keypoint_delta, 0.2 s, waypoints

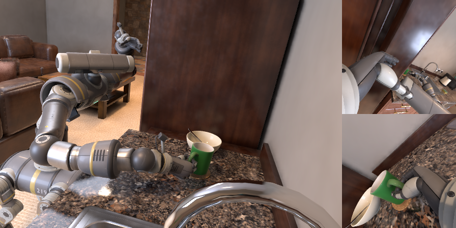R 130 427 736, 44 18 88, 85 24 -47, 0, tips 13 25 106, 17 29 87, 5 32 88, -7 25 69, -17 31 75. L -197 127 1311, -6 26 -96, -100 6 8, 81, tips 13 10 103, 18 -89 104, 3 -89 105, -11 -90 102, -24 -88 86. Camera 499, 4 34 94, 99 -13 0

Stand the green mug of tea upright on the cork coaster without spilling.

R498505501499495502499496502t500505499i497493491m501493489r498509512l501500500 L499500500
